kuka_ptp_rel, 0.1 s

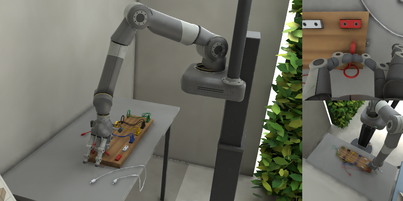R joints -35 64 -2 101 4 18 -66, 485 272 49, 0 0 -100, 6 100 0, 0, tips 0 -12 158, 30 111 168, 0 6 159, -30 112 167. Torso joints 975. Base. Camera -93 1482 851, 26 -89 -37, -95 -30 6

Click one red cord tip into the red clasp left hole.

PTP_REL {A1 -0.03, A2 -0.15, A3 -0.02, A4 0.02, A5 -0.06, A6 0.14, A7 0.00}
SET_thumb({thumb_x 0.0, thumb_y -2.2, thumb_z 2.4})
SET_index({index_x 0.0, index_y -2.4, index_z 1.7})
SET_middle({middle_x 0.0, middle_y 3.0, middle_z 3.4})
SET_ring({ring_x 0.0, ring_y -2.0, ring_z 1.6})
